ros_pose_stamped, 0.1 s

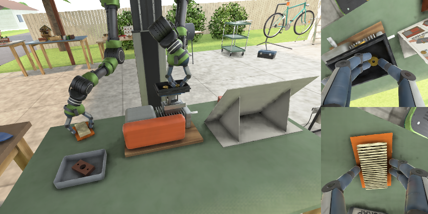R 493 -461 26, 0 1 -100, -44 90 1, 66, tips 0 -42 146, 12 41 147, -12 41 146. L 580 40 247, 0 0 -100, 48 88 0, 14, tips 0 16 144, 12 -15 146, -12 -16 146. Base. Camera 1223 -143 532, -85 13 -52, 18 98 -6
right_pose: {position: {x: 0.4925, y: -0.4612, z: 0.0264}, orientation: {x: 0.227, y: -0.974, z: -0.003, w: 0.001}}
right_gripper: {position: 0.0661}
right_thumb: {thumb_x: 0.0000, thumb_y: -0.0423, thumb_z: 0.1458}
right_index: {index_x: 0.0115, index_y: 0.0412, index_z: 0.1466}
right_middle: {middle_x: -0.0115, middle_y: 0.0406, middle_z: 0.1465}
left_pose: {position: {x: 0.5803, y: 0.0401, z: 0.2468}, orientation: {x: -0.248, y: -0.969, z: 0.001, w: 0.000}}
left_gripper: {position: 0.0142}
left_thumb: {thumb_x: 0.0000, thumb_y: 0.0159, thumb_z: 0.1437}
left_index: {index_x: 0.0115, index_y: -0.0151, index_z: 0.1462}
left_middle: {middle_x: -0.0115, middle_y: -0.0156, middle_z: 0.1461}
base: {forward: 0.0000, left: 0.0000, turn_left: 0.000}

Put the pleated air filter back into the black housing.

right_pose: {position: {x: 0.4926, y: -0.4613, z: 0.0263}, orientation: {x: 0.227, y: -0.974, z: -0.003, w: 0.001}}
right_gripper: {position: 0.0665}
right_thumb: {thumb_x: 0.0000, thumb_y: -0.0425, thumb_z: 0.1458}
right_index: {index_x: 0.0115, index_y: 0.0409, index_z: 0.1466}
right_middle: {middle_x: -0.0115, middle_y: 0.0409, middle_z: 0.1465}
left_pose: {position: {x: 0.5812, y: 0.0391, z: 0.2471}, orientation: {x: -0.368, y: -0.930, z: 0.001, w: 0.001}}
left_gripper: {position: 0.0000}
left_thumb: {thumb_x: 0.0000, thumb_y: -0.0071, thumb_z: 0.1327}
left_index: {index_x: 0.0115, index_y: 0.0049, index_z: 0.1372}
left_middle: {middle_x: -0.0115, middle_y: 0.0044, middle_z: 0.1371}
base: {forward: -0.0001, left: 0.0001, turn_left: 0.000}
